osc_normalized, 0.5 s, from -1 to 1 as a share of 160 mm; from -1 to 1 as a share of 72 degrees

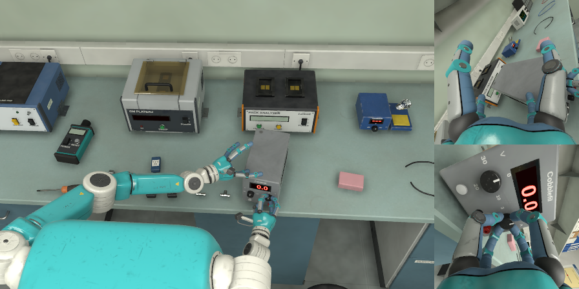R 487 -339 73, 98 -18 0, -16 -87 46, 18, tips 0 -16 122, 16 0 121, 0 15 121, -15 0 121. L 539 -265 233, 55 -83 -9, -84 -55 0, 126, tips 0 73 123, 73 0 123, 0 -73 123, -66 0 125. Camera -372 -287 1396, 64 9 -76, 8 -100 -5

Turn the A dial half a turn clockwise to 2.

[-0.001, -0.003, 0.000, 0.451, -0.078, -0.002, 0.95, 0.000, 0.000, 0.000, 0.000, 0.000, 0.000, 0.000, 0.000, 0.000, 0.000, 0.000, 0.000, 0.000, 0.000, 0.000, 0.000, 0.000, 0.000, -1.00, 0.000, 0.000, 0.000, 0.000, 0.000, 0.000, 0.000, 0.000, 0.000, -0.018, 0.000, -0.017]
